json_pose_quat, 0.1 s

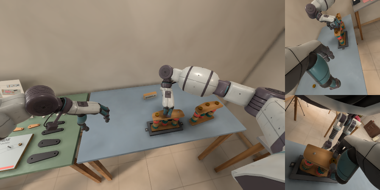R 524 -291 941, 0 0 -100, -93 36 0, 8, tips 24 38 132, 27 78 133, 8 54 90. L 500 119 1028, -1 0 -100, -34 94 0, 79, tips 22 -8 153, 34 -107 155, 9 -108 155. Camera 139 -21 1528, 69 -19 -70, -27 -96 0
{"right": {"position": [0.524, -0.291, 0.941], "rotation": [0.000, -0.564, 0.826, -0.003], "gripper": 0.008, "thumb": [0.024, 0.038, 0.132], "index": [0.027, 0.078, 0.133], "middle": [0.008, 0.054, 0.090]}, "left": {"position": [0.500, 0.119, 1.028], "rotation": [0.003, 0.175, -0.985, 0.001], "gripper": 0.079, "thumb": [0.022, -0.008, 0.153], "index": [0.034, -0.107, 0.155], "middle": [0.009, -0.108, 0.155]}}

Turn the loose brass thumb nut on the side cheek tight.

{"right": {"position": [0.524, -0.293, 0.941], "rotation": [0.001, -0.337, 0.941, 0.000], "gripper": 0.000, "thumb": [0.026, 0.053, 0.126], "index": [0.029, 0.066, 0.128], "middle": [0.008, 0.054, 0.086]}, "left": {"position": [0.499, 0.119, 1.028], "index": [0.034, -0.108, 0.155]}}
